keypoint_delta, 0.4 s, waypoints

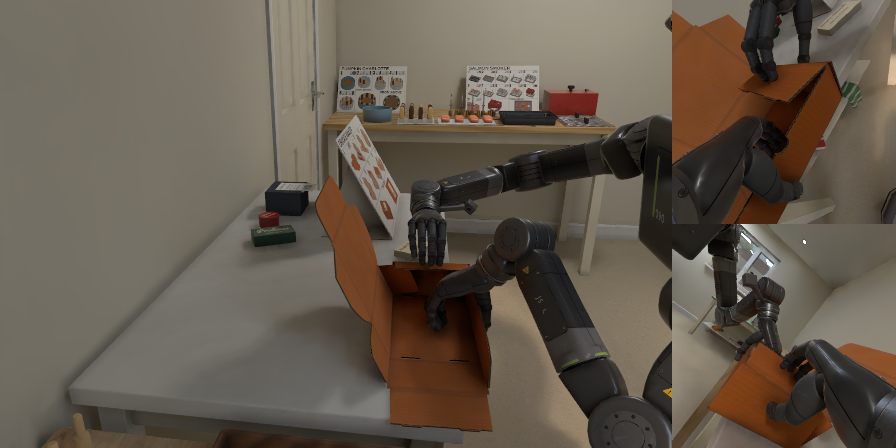R 194 451 972, -8 74 -67, -8 -67 -74, 55, tips 16 11 124, 21 80 125, 4 83 126, -12 75 122, -28 74 109. L 220 513 844, 1 100 -1, 79 -1 -61, 60, tips 16 -6 124, 20 -81 125, 4 -81 125, -13 -77 121, -28 -79 109. Base. Camera 1330, 0 35 94, 100 1 0

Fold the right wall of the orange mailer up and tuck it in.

R498505501500491490501511511t499499500i500497500m500493499r500498500l500500500 L505479498504497498511503493t500497500i501500501m500499500r500500500l500500500 B500500500
